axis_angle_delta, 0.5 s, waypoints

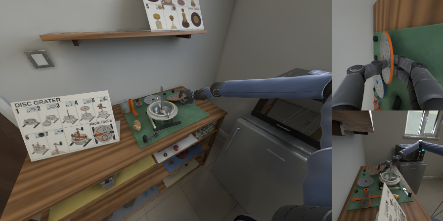R 922 -304 55, 80 28 -53, -49 -18 -85, 0, tips 0 -10 173, 15 10 175, -15 11 175. Base. Camera 141 -24 546, 78 -15 -61, -20 -98 0

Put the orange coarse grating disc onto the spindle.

position: -1.2 -0.5 5.4; rotation: 0.33 -0.94 0.01 26.8; gripper: 0.0; thumb: 0.0 1.6 -0.8; index: 0.0 -1.2 -0.4; middle: 0.0 -1.2 -0.4
base: 0.0 0.0 0.0
